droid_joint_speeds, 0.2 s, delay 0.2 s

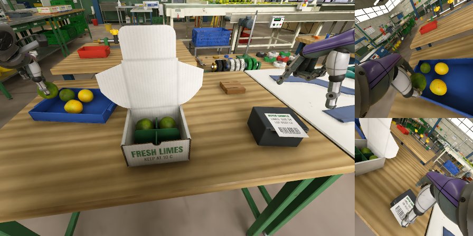R joints 132 82 -67 112 92 -81 16, 489 -341 193, 0 0 -100, 97 26 0, 72, tips 15 -12 123, 15 106 124, 6 43 75, -10 41 66. L joints 125 45 -74 68 52 -73 53, 729 351 133, 15 -1 -99, -86 -49 -12, 30, tips 15 -15 124, 16 -77 126, 6 -44 67, -10 -40 59. Torso joints 269. Base. Head -8 38. Camera 212 -12 363, 78 -11 -62, -14 -99 0

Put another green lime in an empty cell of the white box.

[-0.03, 0.01, -0.02, 0.02, -0.01, 0.04, 0.00, 0.26, 0.000, 0.000, 0.000, 0.000, 0.000, 0.000, 0.000, 0.000, 0.000, 0.000, 0.000, 0.000, -0.06, 0.38, 0.08, 0.84, 0.73, 0.11, -0.45, 0.84, 0.000, 0.000, 0.000, 0.000, 0.000, 0.000, 0.000, 0.000, -0.007, 0.000, 0.000, 0.000, 0.013, 0.000, 0.000, 0.00, 0.00, 0.00]
